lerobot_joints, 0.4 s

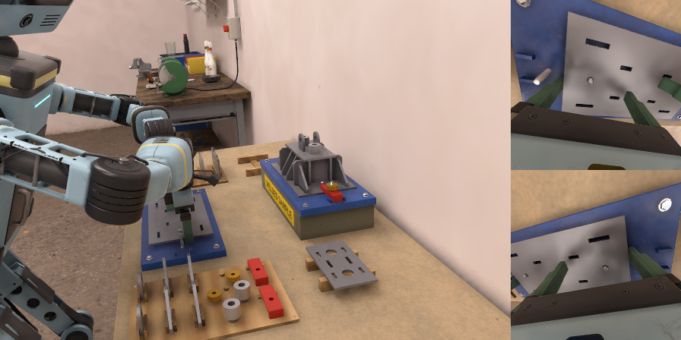R joints 92 33 -89 106 -107 76 -105, 446 -85 36, 2 18 -98, -2 -98 -18, 110. L joints 87 34 -85 113 70 -81 77, 411 89 34, 0 -15 -99, -1 -99 15, 110. Torso joints 446. Base. Camera 411 -1134 536, 20 92 -33, 97 -24 -7
{"right_j1.pos": 91.9, "right_j2.pos": 32.9, "right_j3.pos": -88.6, "right_j4.pos": 106.2, "right_j5.pos": -107.0, "right_j6.pos": 75.5, "right_j7.pos": -105.4, "right_grip.pos": 100, "left_j1.pos": 87.3, "left_j2.pos": 34.2, "left_j3.pos": -85.1, "left_j4.pos": 112.6, "left_j5.pos": 69.7, "left_j6.pos": -80.8, "left_j7.pos": 76.9, "left_grip.pos": 100, "t1.pos": 446.2, "forward.pos": 0.0, "left.pos": 0.0, "turn_left.pos": 0.0}

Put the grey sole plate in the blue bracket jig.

{"right_j1.pos": 91.3, "right_j2.pos": 34.1, "right_j3.pos": -87.9, "right_j4.pos": 107.2, "right_j5.pos": -106.6, "right_j6.pos": 73.9, "right_j7.pos": -105.5, "right_grip.pos": 100, "left_j1.pos": 87.7, "left_j2.pos": 35.4, "left_j3.pos": -85.4, "left_j4.pos": 113.5, "left_j5.pos": 70.1, "left_j6.pos": -78.4, "left_j7.pos": 75.8, "left_grip.pos": 100, "t1.pos": 446.9, "forward.pos": 0.1, "left.pos": 0.1, "turn_left.pos": 0.0}
